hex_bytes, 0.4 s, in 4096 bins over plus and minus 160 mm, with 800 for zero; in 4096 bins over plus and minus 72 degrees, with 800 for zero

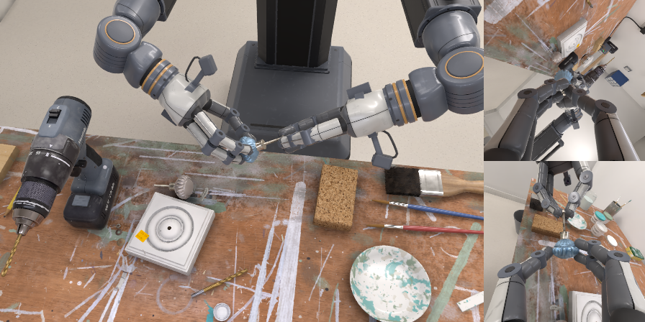R -27 533 364, 76 46 -46, -22 -48 -85, 30, tips 0 -25 145, 12 23 146, -12 22 145. L 44 509 355, -90 43 -4, -30 -68 -67, 0, tips 0 8 145, 12 -2 145, -12 -9 147. Camera 660, -5 85 53, 100 6 0

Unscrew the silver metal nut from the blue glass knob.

800800800800800800E0D8008008008008008008008008007F37D77FD7F3802497FFF8007F2802800800800800800800
